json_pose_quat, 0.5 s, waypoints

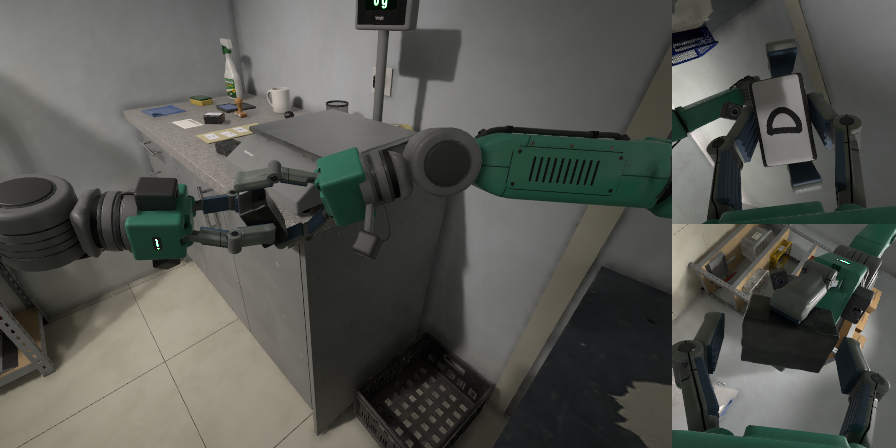R 469 2 302, 16 94 -31, -18 34 93, 90. L 462 3 299, 9 -98 -16, 98 6 16, 39. Base. Head -12 33. Camera 131 -18 501, 82 -17 -55, -21 -98 0
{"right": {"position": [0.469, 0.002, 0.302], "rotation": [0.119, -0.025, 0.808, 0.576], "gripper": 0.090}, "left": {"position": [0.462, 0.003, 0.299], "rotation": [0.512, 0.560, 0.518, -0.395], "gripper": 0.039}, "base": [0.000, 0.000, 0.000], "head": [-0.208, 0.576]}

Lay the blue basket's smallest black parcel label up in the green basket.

{"right": {"position": [0.449, -0.067, 0.334], "rotation": [0.119, -0.052, 0.836, 0.533]}, "left": {"position": [0.457, 0.054, 0.311], "rotation": [0.499, 0.639, 0.486, -0.327], "gripper": 0.032}}
